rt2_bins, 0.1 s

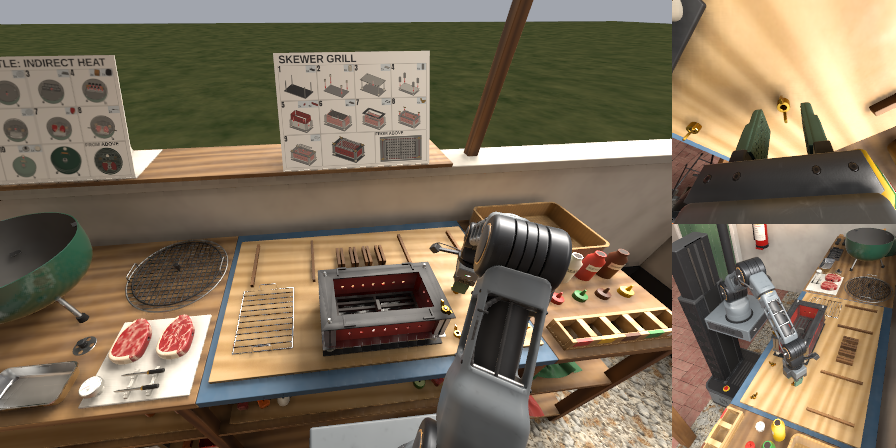R 506 -270 58, 1 0 -100, 87 -50 1, 40. Base. Camera 25 159 718, 77 -7 -63, -9 -100 0

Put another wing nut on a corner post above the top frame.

0 128 128 120 128 128 128 146 128 128 128
